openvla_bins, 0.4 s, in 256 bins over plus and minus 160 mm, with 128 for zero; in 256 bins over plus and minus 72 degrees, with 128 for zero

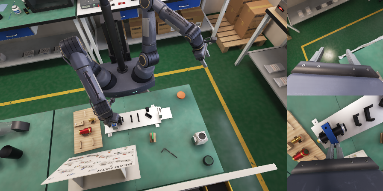R -191 169 1005, 7 49 87, 98 14 -16, 8. L 392 -220 1013, 58 50 64, -32 87 -38, 74. Base. Camera 1049, -6 -49 -87

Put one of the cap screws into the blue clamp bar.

128 131 135 128 128 128 0 128 128 128 128 128 128 172 128 128 128
